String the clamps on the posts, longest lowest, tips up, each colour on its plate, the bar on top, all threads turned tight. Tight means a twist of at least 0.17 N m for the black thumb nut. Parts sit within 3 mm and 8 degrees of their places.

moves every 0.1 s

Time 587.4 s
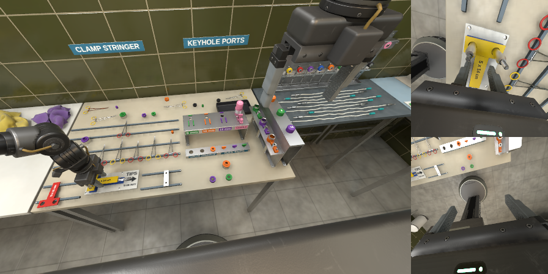C553 R543552307500600500599500513110e606489299 L390672321500600500487500599040e360563284

L500471500
L500460502500498500507
L501458508500490500500
L502465514499481500500
L503481521499474500500e508489512
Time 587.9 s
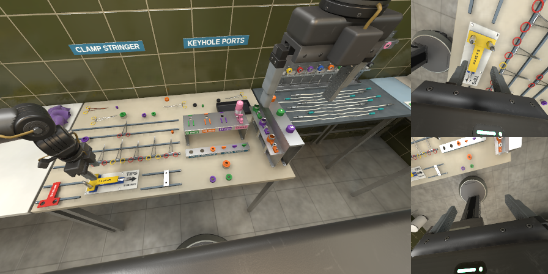C553 R543552307500600500599500513110e606489299 L391655324500600500474500596052e359554283

L503495526499468500500e513497518
L504503530500464500500
L504505530500463500500
L504505530500463500500
L503505530500462500503
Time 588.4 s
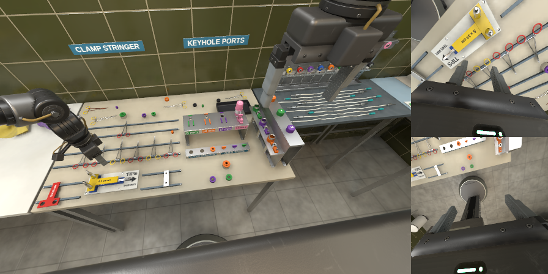C553 R543552307500600500599500513110e606489299 L393655338500600500423501563052e366556292

L504505530500463500500
L504504529500465501500
L503504525500468501500e519507517
L503503523501471500500e516505513
L502503518501477500500
